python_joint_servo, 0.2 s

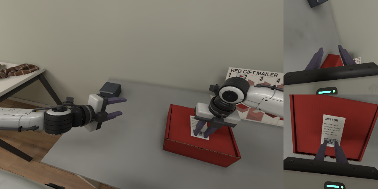R joints 86 35 -95 98 84 -82 62, 478 -144 129, 5 0 -100, 4 -100 0, 30. L joints 80 82 -110 141 5 -42 -10, 464 230 193, 80 -28 -53, 50 -17 85, 60. Torso joints 398. Base. Head 18 42. Camera 149 26 594, 71 23 -67, 31 -95 0
right.servo_j([1.508, 0.609, -1.661, 1.710, 1.460, -1.428, 1.077])
right.gripper.move(0.030)
left.servo_j([1.396, 1.432, -1.912, 2.453, 0.080, -0.731, -0.173])
left.gripper.move(0.060)
torso.move(0.398)
base.move(0.000, 0.000, 0.000)
head.move(0.314, 0.732)

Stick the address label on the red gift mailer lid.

right.servo_j([1.499, 0.607, -1.665, 1.704, 1.454, -1.421, 1.074])
left.servo_j([1.396, 1.431, -1.912, 2.453, 0.080, -0.732, -0.173])
